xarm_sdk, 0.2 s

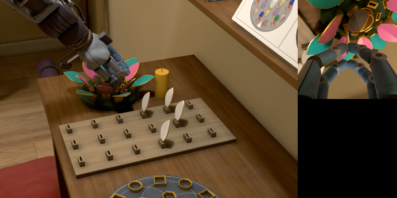R 621 -537 96, 18 -61 -77, 96 -5 26, 0, tips 18 -7 147, 18 7 147, -18 6 147, -18 -6 147. Base. Camera -420 -248 678, 80 -29 -52, -34 -94 0
arm.set_servo_cartesian([620.6, -537.1, 96.2, 161.2, 35.4, 75.9])
arm.set_gripper_position(0)
arm.move_thumb(18.3, -6.7, 146.6)
arm.move_index(18.4, 6.8, 147.0)
arm.move_middle(-18.4, 5.9, 146.5)
arm.move_ring(-18.4, -5.8, 146.6)
base.move(0.0, 0.0, 0.0)

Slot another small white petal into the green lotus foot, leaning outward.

arm.set_servo_cartesian([621.0, -536.2, 93.8, 161.2, 35.4, 75.9])
arm.move_thumb(18.3, -0.4, 144.0)
arm.move_index(18.4, -3.4, 142.7)
arm.move_middle(-18.4, -2.8, 142.2)
arm.move_ring(-18.4, 2.9, 142.3)
base.move(0.1, 0.1, 0.0)
